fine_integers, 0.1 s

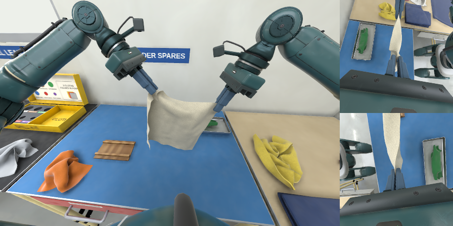R 421 -110 1101, -6 36 -93, 100 9 -2, 2. L 427 93 1150, -8 -65 -75, -99 13 0, 8. Base. Head 6 37. Camera 116 9 1299, 79 8 -60, 10 -100 0
42081,-11021,110090,-19156,-20870,-3324,189,42721,9257,115043,16705,-19067,6296,754,0,0,0,982,6484

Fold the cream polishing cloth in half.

42744,-11932,110731,-20414,-21124,-2515,34,42991,9084,113650,17398,-18664,6451,624,-8,24,0,977,6505
